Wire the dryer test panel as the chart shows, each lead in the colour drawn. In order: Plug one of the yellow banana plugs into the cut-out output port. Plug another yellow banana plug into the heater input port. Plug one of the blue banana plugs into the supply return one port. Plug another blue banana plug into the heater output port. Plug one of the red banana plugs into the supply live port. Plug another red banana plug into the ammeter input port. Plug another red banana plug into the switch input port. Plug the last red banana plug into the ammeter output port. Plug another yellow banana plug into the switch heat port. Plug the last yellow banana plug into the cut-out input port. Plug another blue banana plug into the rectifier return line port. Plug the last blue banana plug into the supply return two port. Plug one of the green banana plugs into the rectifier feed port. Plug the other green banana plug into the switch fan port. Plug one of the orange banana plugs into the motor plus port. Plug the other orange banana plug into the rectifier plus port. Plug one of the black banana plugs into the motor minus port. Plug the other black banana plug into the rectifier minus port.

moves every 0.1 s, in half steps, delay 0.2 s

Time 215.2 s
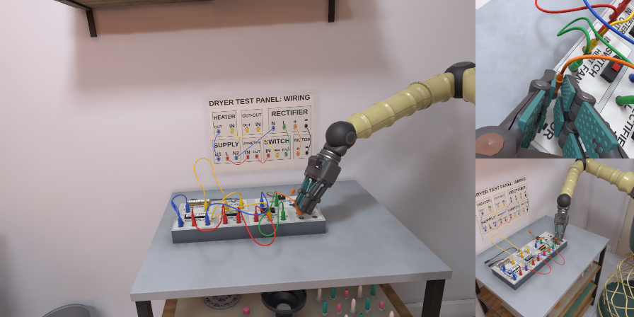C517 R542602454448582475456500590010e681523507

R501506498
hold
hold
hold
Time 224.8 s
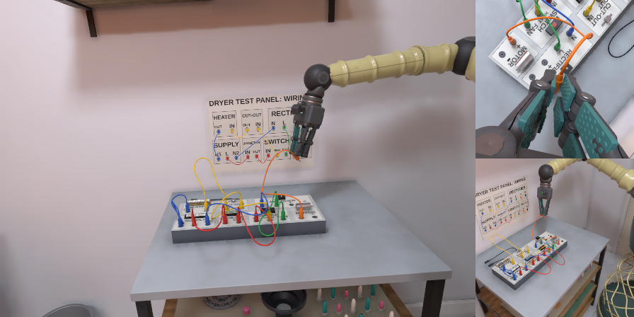C517 R544570486470595486458500591010e681506503

R488572467491524526500
R494594467490526531500
R494596469491522526500e531556507
R492582478495514519500
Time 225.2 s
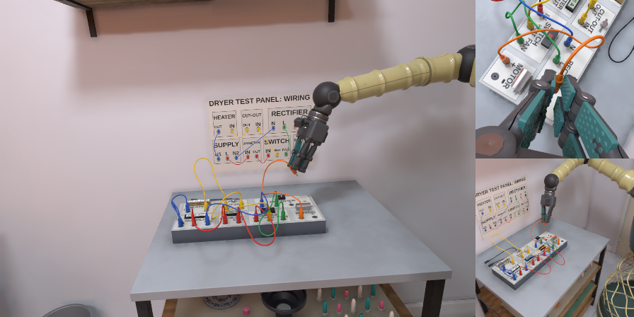C517 R542585480453587487474500596010e687513504

R486562486497508510500
R486542491499504504500
R491524495
hold
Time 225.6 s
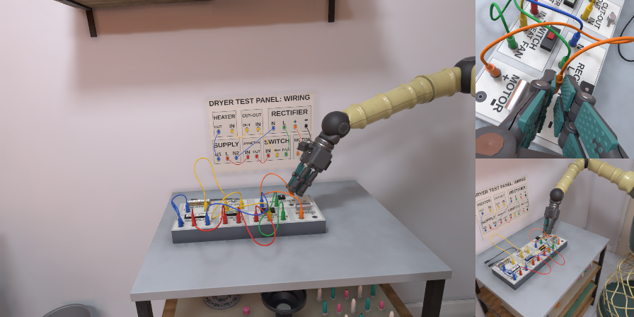C517 R540599476444582489481501598010e686520506

R498502499
hold
hold
hold
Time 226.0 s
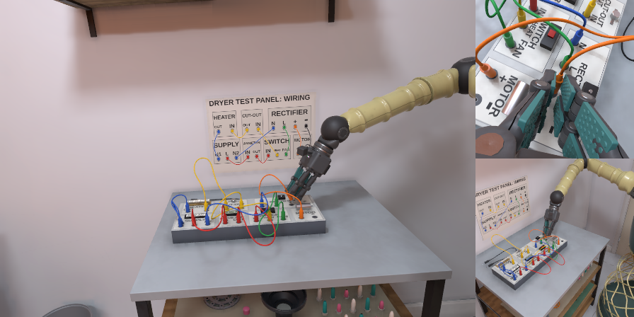C517 R539600476444582489481500598010e685520506

R497504500
R494508501
R493508499
R496504499
R497504500
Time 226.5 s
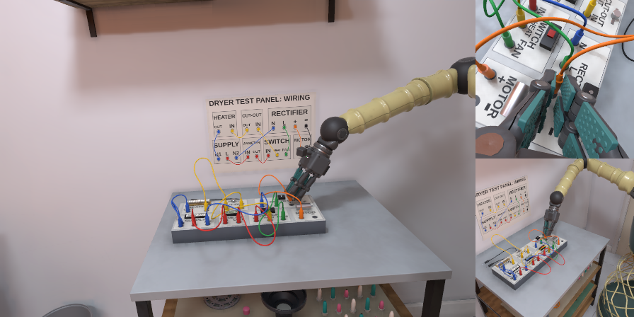C517 R538601476444582489481500598010e684520506

R497504500
R498504499
R500506500
R502506501
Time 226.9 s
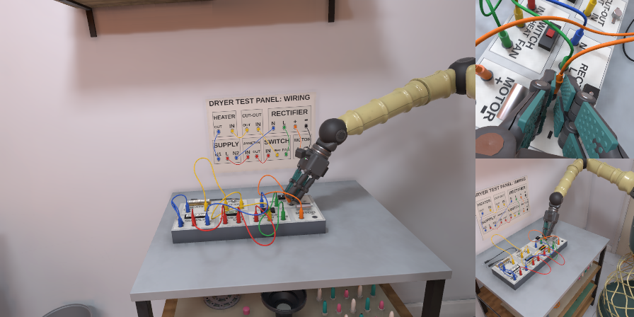C517 R538602476444582489481501598010e683520506

hold
hold
hold
R503502503504500485500
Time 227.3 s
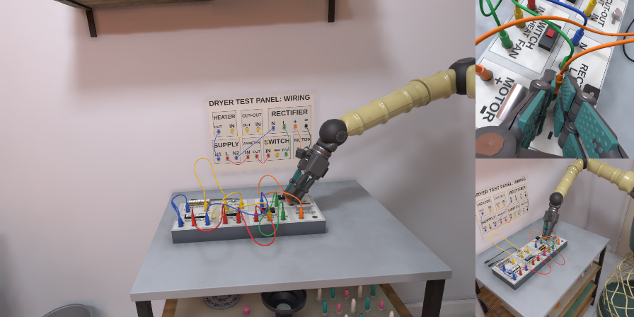C517 R538602476443582489481500598010e683521506

R506498502507500472500
R507496501507500467500
R507496501505500468500e449466500
R509496502505500468500
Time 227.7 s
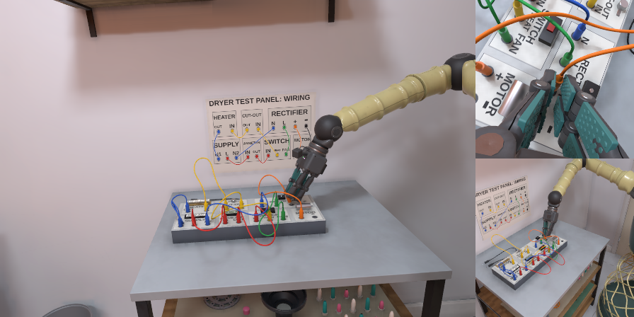C517 R539601477456590491481500598010e676515506

R507496501508500468500
R506496499508500468500
R504496498507500467500e435468494
R503498500507500467500
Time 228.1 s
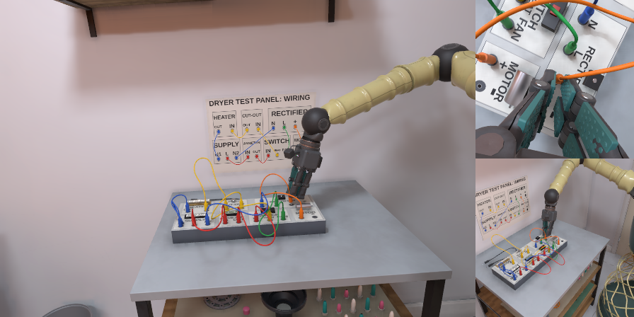C517 R541600477478597496481500598010e665507505

R500498500507500467500
R497496497508500468500
R495496496508500471500
R497502497505500481500
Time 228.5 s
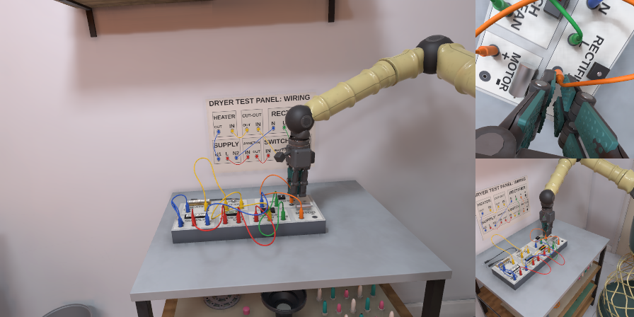C517 R541599477501600500481500598010e650500503

R498510499
R502514501
R502516501
R499520502498500499500e498516506
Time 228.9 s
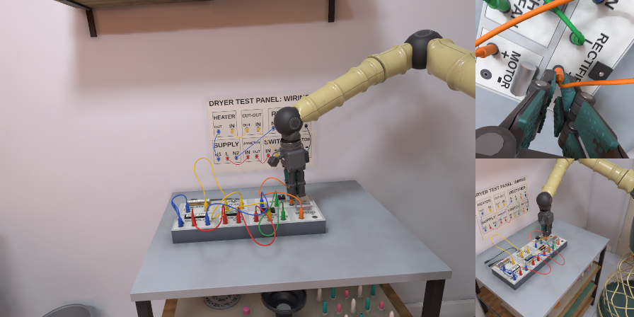C517 R540600477509600502481500598010e643498502

R499522502
hold
hold
hold
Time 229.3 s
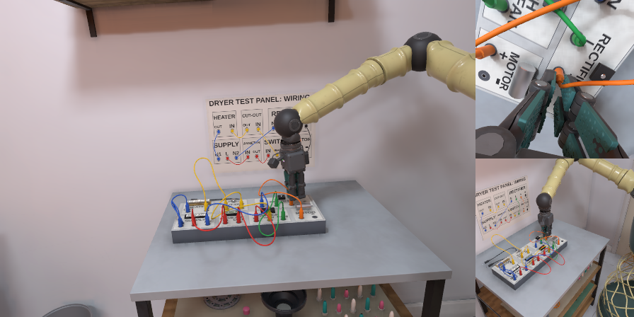C517 R540601477509600502481500598010e643500502

R500510500
R500504500501500498515
hold
R498502499500500500500
R498498499
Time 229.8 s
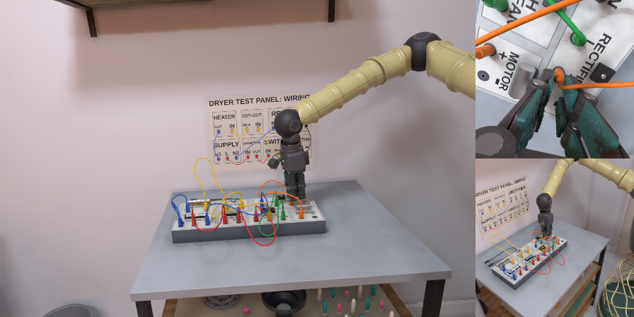C517 R540602477510599502481500598025e643500502

R500494500
R500478503500502500500
R500456503500506500505
R502428507500526503500e529472493
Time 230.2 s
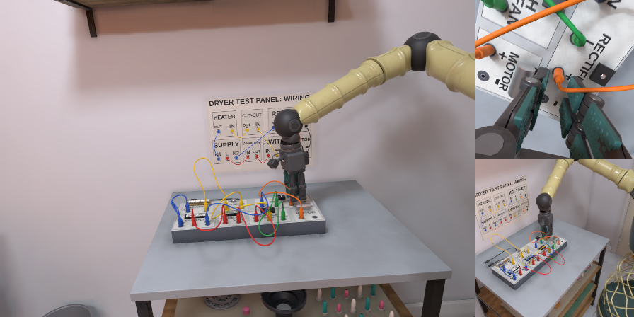C517 R540600477510599502482500598025e643499502

R501412514499548504504e538470492
R498420524499560504500e529470490
R492446529500566503500e516474490
R485468534500568503500e503482493
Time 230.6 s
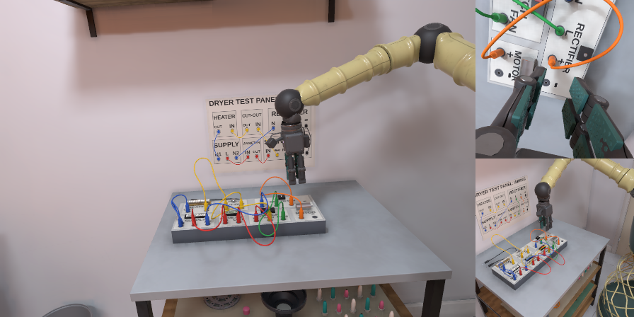C517 R540583480507600499512500599033e650492500

R478480539500568503500e495486493
R477490541500568503500e489488494
R474498541502568501500e485490493
R472498541503568503500e482490493
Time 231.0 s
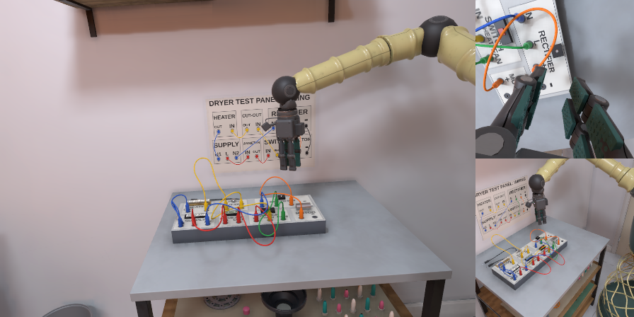C517 R536579489504600496560501580033e650489498

R472498544504568501500e479490494
R469498544503568500500e475490493
R466502542502568501500e468490492
R462504541502568501500e464492491
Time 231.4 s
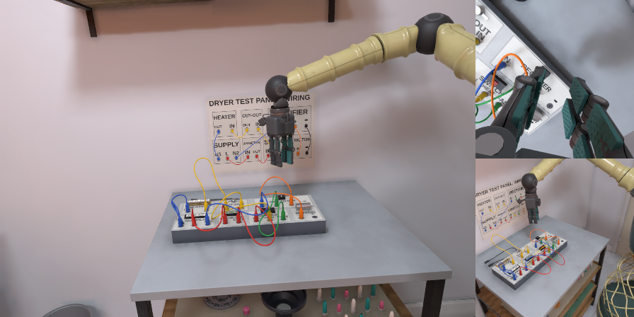C517 R530578498501600496592500540033e644487497

R460504537500566500500e459494490
R457506537497566500500e455500492
R453508536496568502500e454504493
R449510534493568502500e454508493
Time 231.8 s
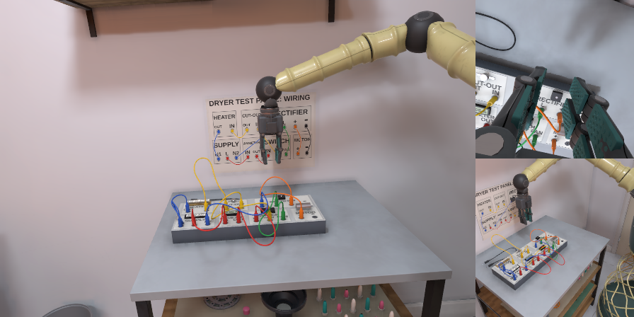C517 R521579507500600495599500490033e635486495

R445514530491568505500e455514495
R441516525489566507500e458518497
R440518520490566510500e464520499
R436520518489566514500
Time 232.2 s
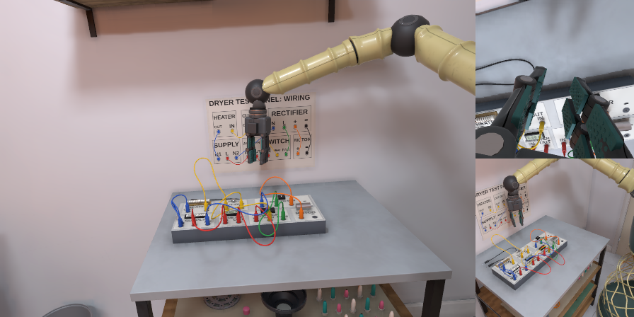C517 R509582514493599490582499442033e625489494

R436524518489564517500
R432526517490564518500
R427530513491564521500e471516497
R418532508494562523500e467514493
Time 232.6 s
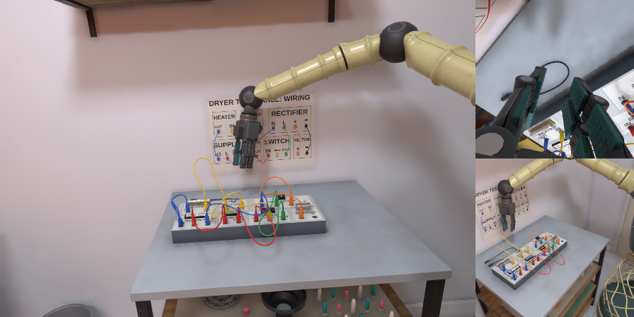C517 R495587518477597488544499410033e617492493

R407536507497558526500e450512485
R399542498497544526500e432510473
R395546489498528524500e412508459
R399542488502518523500e407508453
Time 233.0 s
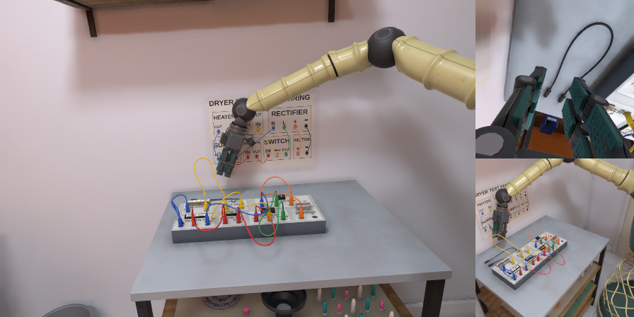C517 R476595519458591497504499400033e606496490

R407538484503510518500e413514452
R426526483504504514500e431516462
R446514490502502510500e456518477
R472506493
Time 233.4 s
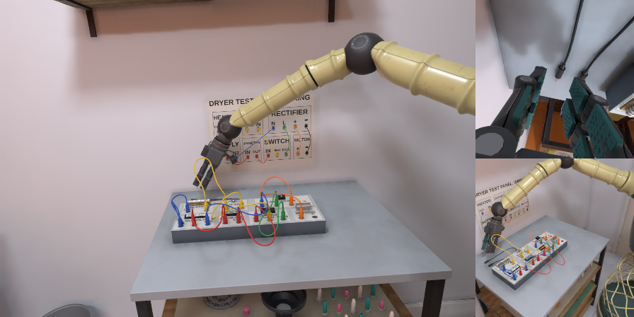C517 R456603517447585502495499400033e587499480

hold
hold
hold
hold
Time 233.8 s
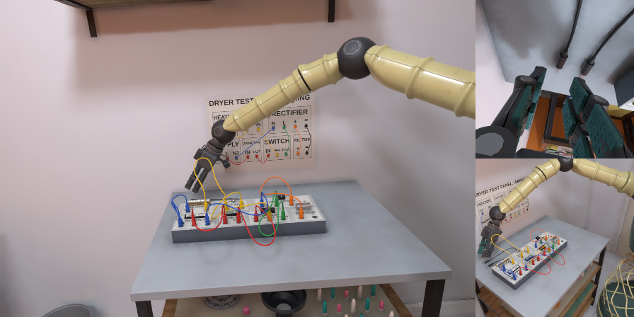C517 R452604516445584502494499400033e585501479

R500514500502500501497
R498526499502500501491
R497536497500502500500
R497538497
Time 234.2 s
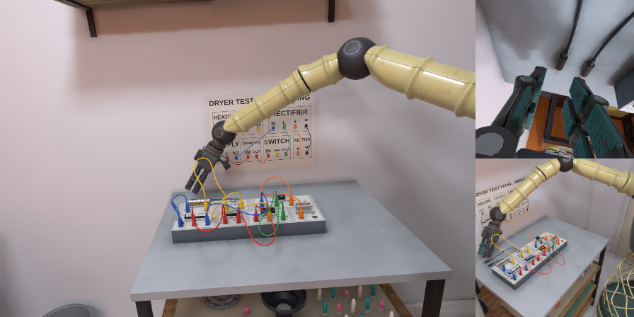C517 R452607516445583503495500400024e584502479

R500532497
R498522499
R500516500
R500516500
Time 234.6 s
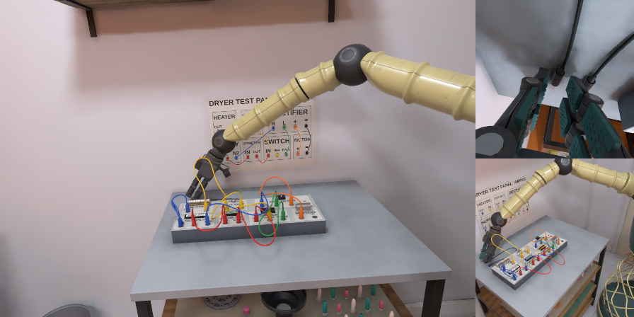C517 R452614516445584503494500400024e582506479

hold
R498506499
R498506499500500500490
R498506499500500500490
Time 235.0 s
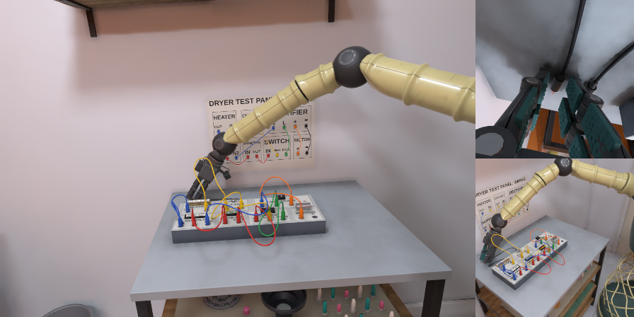C517 R452615516445583503494500400024e582507479

R498506499500500500490
R500506497500500500493
R500506497498500499494
R500506500498500499495
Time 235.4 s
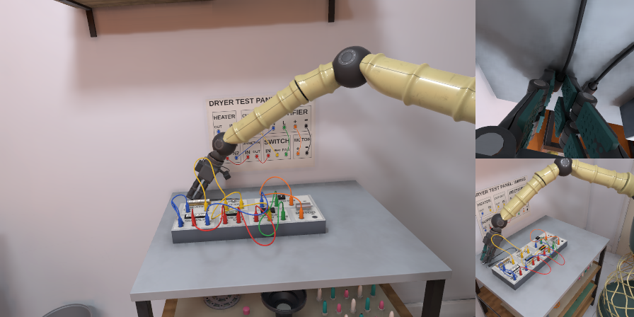C517 R452615516445583504494500400011e582507479

R501502498500500500495
R500492497500500500495
R500476497e507488501
R498456499e511476499
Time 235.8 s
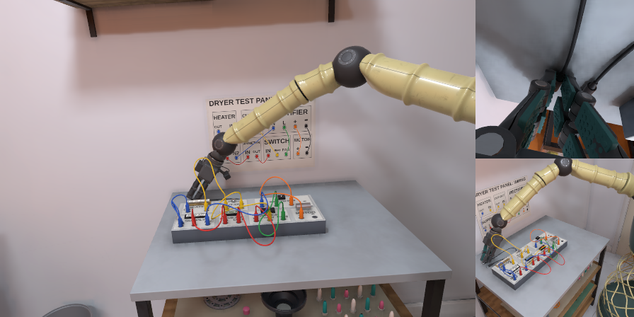C517 R452615516445584503494500400010e582506479

R500444500e511468496
R500450500e507472495
R503468500e507482498
R502484501e506490499
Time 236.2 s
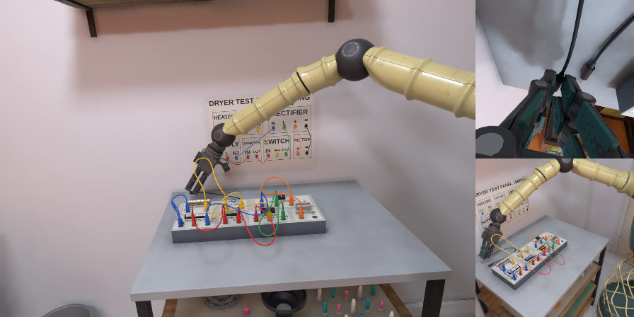C517 R452605516445584503494500400010e584501478

Re502498501
hold
hold
hold
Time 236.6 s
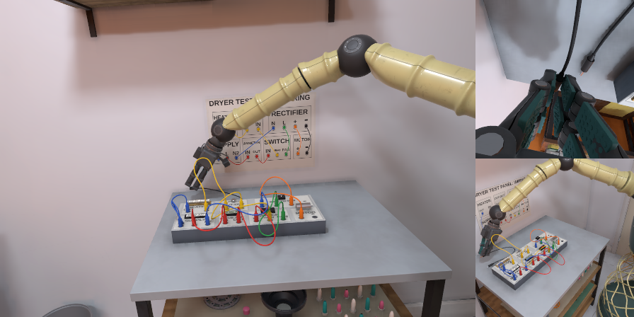C517 R452603516445584503494500400010e584499478

hold
hold
hold
hold
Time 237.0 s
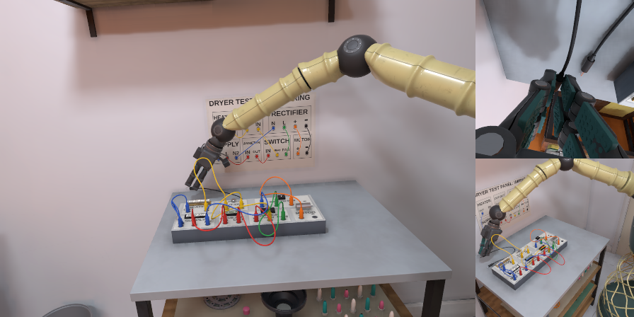C517 R452603516445584503494500400010e584500478

R507480501
R519460502500496497500
R543440507499492492500
R568436509500488487500
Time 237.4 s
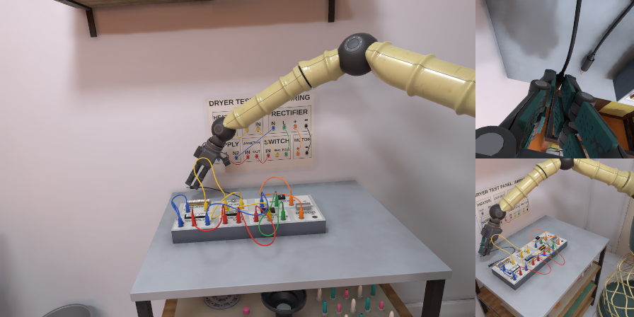C517 R454599516446584503495500400010e586496479

R595456510500486484500e569452520
R613482510500484482500e578462527
R620502510500482482500e580472529
R619506512500478482500
